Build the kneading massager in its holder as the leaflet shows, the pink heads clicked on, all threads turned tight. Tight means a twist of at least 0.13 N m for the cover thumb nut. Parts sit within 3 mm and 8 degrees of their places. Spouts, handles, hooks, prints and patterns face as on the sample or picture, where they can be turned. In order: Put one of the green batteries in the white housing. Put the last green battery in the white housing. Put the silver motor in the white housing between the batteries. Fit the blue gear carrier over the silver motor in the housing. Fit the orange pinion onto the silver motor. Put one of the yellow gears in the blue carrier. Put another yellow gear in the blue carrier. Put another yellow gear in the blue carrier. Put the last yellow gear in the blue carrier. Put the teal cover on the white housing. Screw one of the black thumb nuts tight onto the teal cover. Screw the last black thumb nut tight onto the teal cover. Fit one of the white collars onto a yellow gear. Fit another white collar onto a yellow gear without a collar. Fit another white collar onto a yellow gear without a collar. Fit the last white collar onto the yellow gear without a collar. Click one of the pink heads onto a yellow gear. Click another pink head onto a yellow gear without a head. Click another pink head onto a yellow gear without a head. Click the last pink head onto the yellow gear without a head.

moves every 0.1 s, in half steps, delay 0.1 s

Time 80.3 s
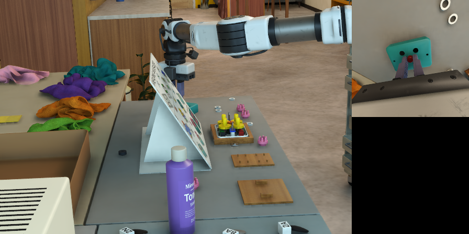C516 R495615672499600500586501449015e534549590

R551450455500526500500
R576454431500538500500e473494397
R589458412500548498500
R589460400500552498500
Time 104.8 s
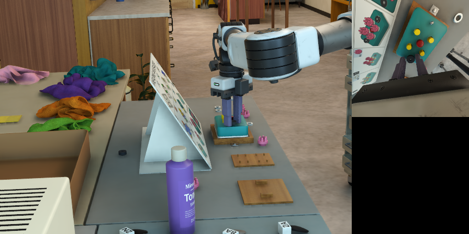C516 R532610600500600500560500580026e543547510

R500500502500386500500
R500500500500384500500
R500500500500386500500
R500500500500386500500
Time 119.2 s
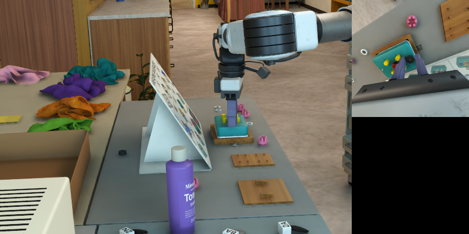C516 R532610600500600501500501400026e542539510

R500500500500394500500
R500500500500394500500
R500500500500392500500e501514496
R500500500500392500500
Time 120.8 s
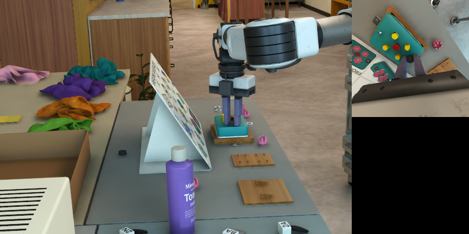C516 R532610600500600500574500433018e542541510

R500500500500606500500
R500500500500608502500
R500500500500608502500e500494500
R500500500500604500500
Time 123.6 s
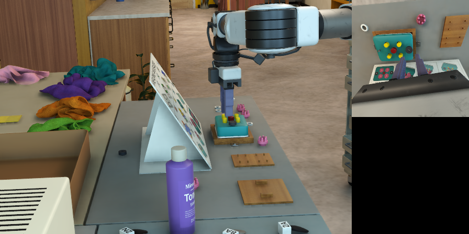C516 R525599598500600500527500404025e543532510

R428410484500428500507
R424408482500418500500
R422410483500416500500
R418414481500416500500
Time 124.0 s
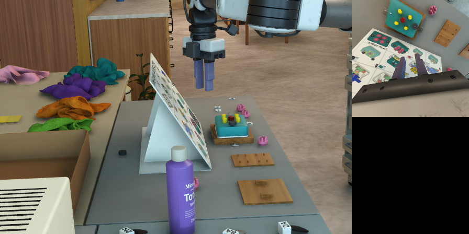C516 R510580595500600500573500432025e543522511

R416418480500416500500
R411424478500414500500
R409428477498414500500
R407440477498416500500
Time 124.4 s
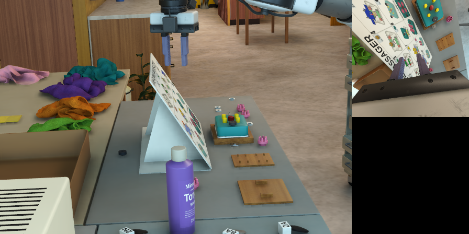C516 R492564590500600500599500486032e543513516

R407456477500416500500
R411478478500416502500
R413496478500416502500
R422516481498416502500
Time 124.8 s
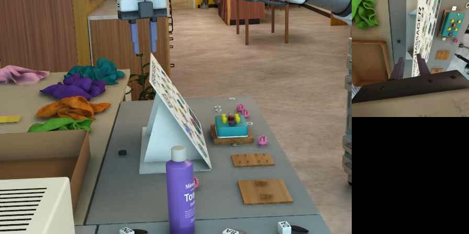C516 R473558586500600500589500545032e539510525

R430536483498416500500
R445560487498422500500
R458580491500430502500
R475598494500446502500
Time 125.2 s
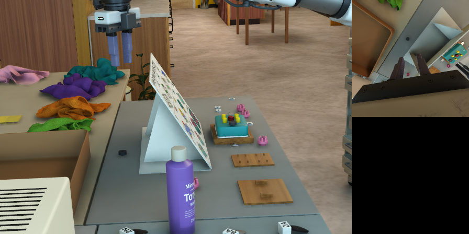C516 R462566583501600499557500582032e536513531

R487612496500462502500
R494624499500478500500
R498632500
R500632502
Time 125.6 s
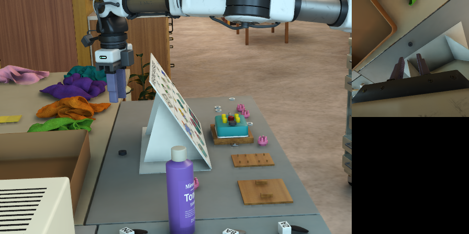C516 R459593582500600500535500594032e533526531

R502624500
R502600500
R500570500
R500536500
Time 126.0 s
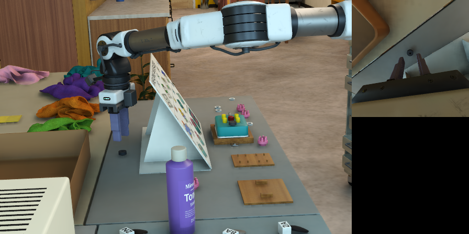C516 R460614582500600500536500593032e532537531

hold
hold
hold
Re500488502
R500500502e498470511
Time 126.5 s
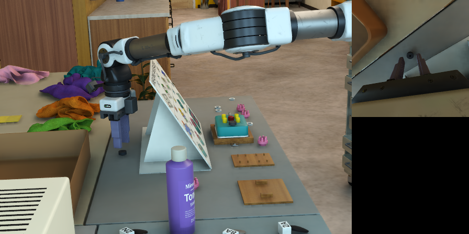C516 R460616582500600500536500593032e532537531

Re497452519
Re498444525
R498498500e501442528
R498500502e500448535
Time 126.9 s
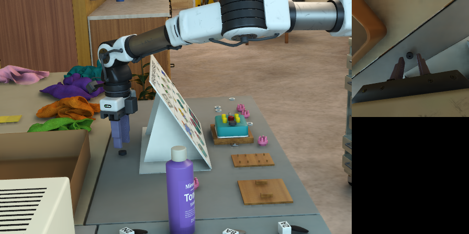C516 R460616582500600500536500593032e531527536

Re500456535
R500500502e502458534
Re503464530
hold
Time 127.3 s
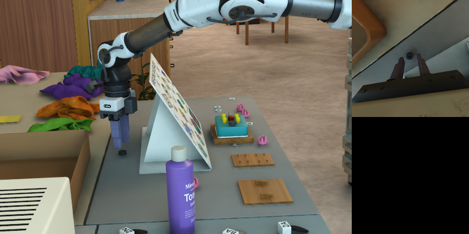C516 R460616582500600500536500593032e531518543

hold
R500500500
hold
hold
R500512498
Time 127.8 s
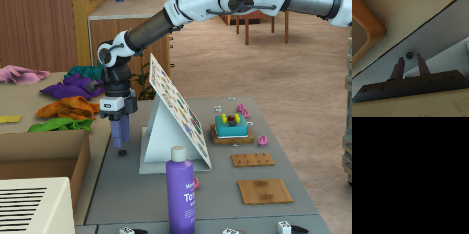C516 R460616582500600500536500593032e531518544

R501522494498500502500
R501526494e498518490
R502522498e498524486
R500518500e496524490
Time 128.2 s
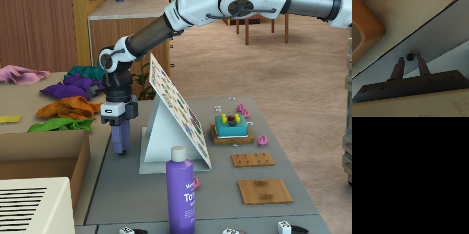C516 R460620582499600499536501593032e531521542

R500510498500498500500e499514492
R500504500
hold
hold
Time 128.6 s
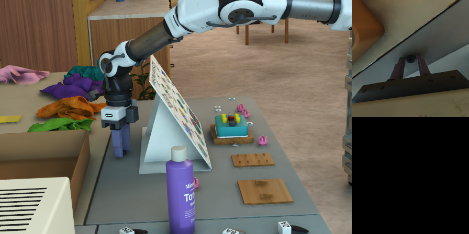C516 R460622581499600499535501594032e531523541

R500500500500500500477
hold
Re499508494
hold
hold
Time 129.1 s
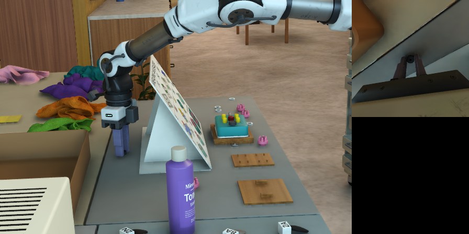C516 R460622582499600499535501594019e531524541

hold
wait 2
R500476500e504496487
R500446500e507484481
R500410498
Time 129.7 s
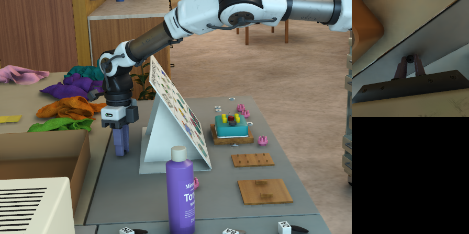C516 R460619582499600499535501594019e531523538

R500386500e515450483
R500370500e517450483
R500366500
R502364500500498498500e517456493
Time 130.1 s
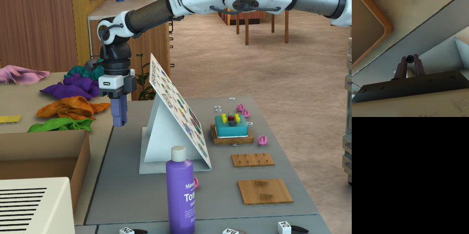C516 R460599582499600499535501594019e534515536

R507366505500496498500e515462495
R518382511500486500500e513472490
R531400517500474500500e512482484
R551424528500460500500e510494474
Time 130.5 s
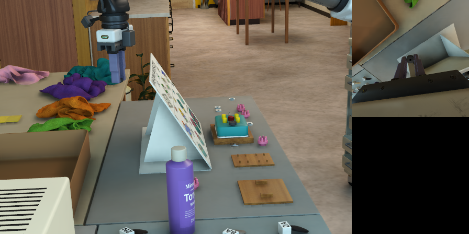C516 R462569583499600499528501596019e538506533

R567446538500452498500e510500472
R583476547500448498500e509506470
R594500553500446500500e508506472
R603526558500444500500e503520471
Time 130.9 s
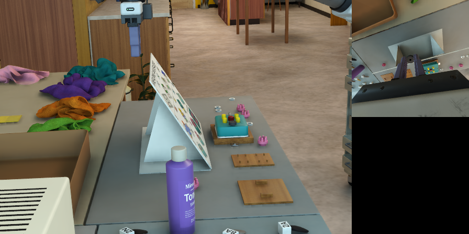C516 R477560591499600499495501600019e540506527

R607546559500444500500e499524480
R605566558500444498500e496520490
R601576556502446498500
R596582555502446498500
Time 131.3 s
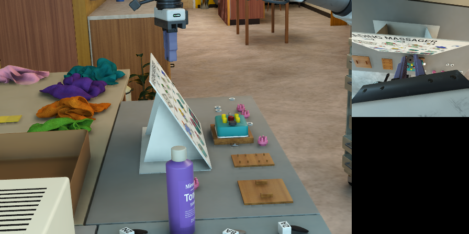C516 R498570603499600498457501590019e540510524

R594588553500444500500
R590592552500444500500
R587592548500446500500
R583590545502450500500
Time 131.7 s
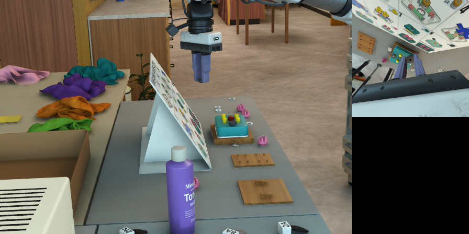C516 R515586613500600498430501571019e538511528

R574586540502456500500
R554572530502468498500
R531554517500480498500
R513530508500490500500
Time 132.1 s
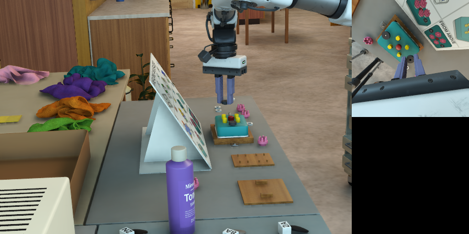C516 R531604621501600499411501546019e533516537

R505512503
hold
hold
hold
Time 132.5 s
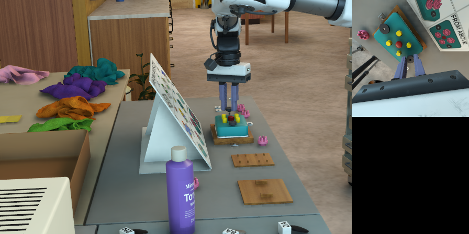C516 R532607622500600499410501543019e533517537

hold
hold
R498498498
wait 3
R500502502
R502506502
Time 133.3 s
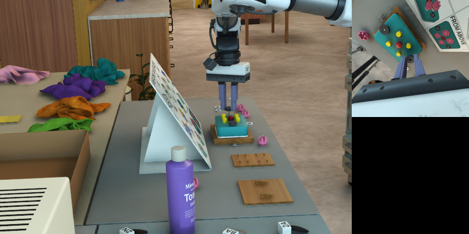C516 R531607622500600499410501543019e533517537

R502510502
R502512500
R500512500
R500510500
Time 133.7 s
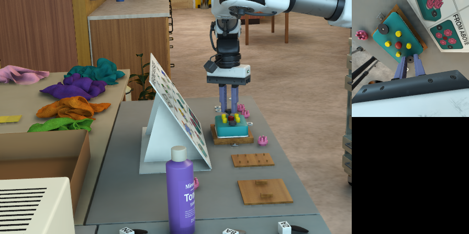C516 R532609622500600499410501543019e533518538

R500508500
hold
hold
R500504500500528500500
R500504500500558500500
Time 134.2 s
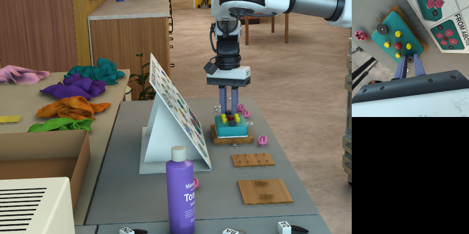C516 R532610622500600499410501544019e533518538

R500504500500584500500
R500504500500600500500
R500504500500610498500
R500504500500612498500
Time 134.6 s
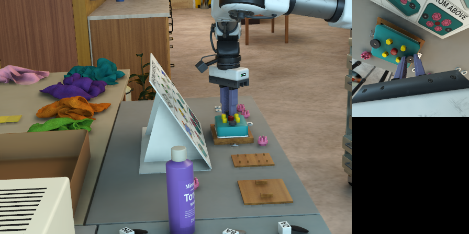C516 R532610622500600499452501588019e532520537

R500504500500612498500
R500504500500612498500
R500504500500612498500
R500504500500612498500
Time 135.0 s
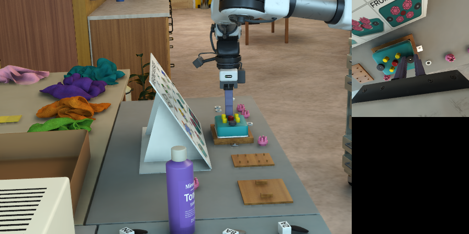C516 R532610622500600499518501598019e532522537

R500504500500612498500
R500504500500612498500
R500504500500612498500
R500504500500612498500
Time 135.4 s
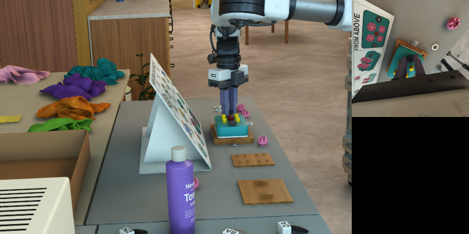C516 R532610622500600499587500549019e532524536

R500504500500610498500
R500504500502610498500
R500504500502612498500
R500504500500612498500
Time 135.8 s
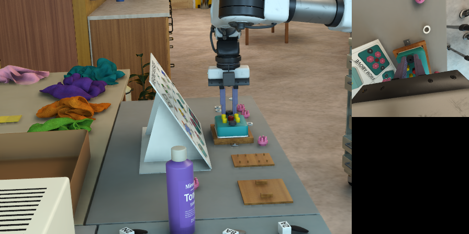C516 R532610622500600499597500474019e532525536

R500504498500612498500
R500504498500612498500
R500504498500612498500
R500504500500612498500
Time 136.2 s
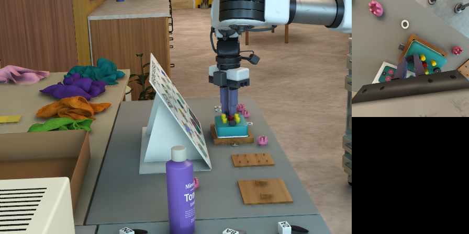C516 R532610622500600499550500414019e532526535

R500504500500612498500
R500504500500612498500
R500504498498612498500
R500504498498612498500
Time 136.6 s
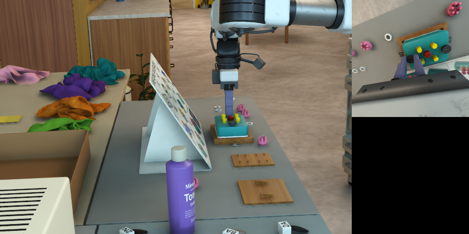C516 R532610622500600500475500403019e532527535

R500504500498612498500
R500504500500612500500
R500504500500612500500
R500504500500604500500
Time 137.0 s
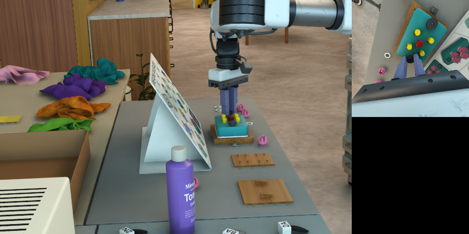C516 R532610622500600500414500449019e532528535

R500504500500568500500
R500504500500528500500
hold
hold
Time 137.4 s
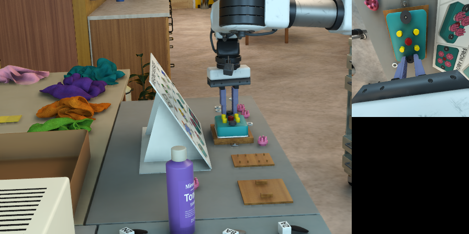C516 R532610622500600500401500486019e532528535

R500502500500488500510
R500500500500470500507
R500500500498436500500
R500500500498406500500
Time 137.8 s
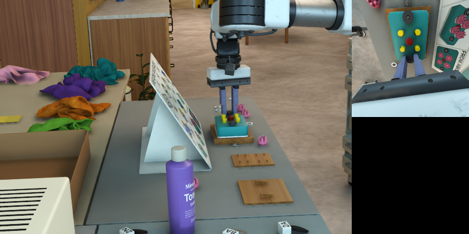C516 R532610622500600500403500477019e532528535

R500500500500388500500
R500500500500386502500
R500500500500386500500
R500500500500386500500
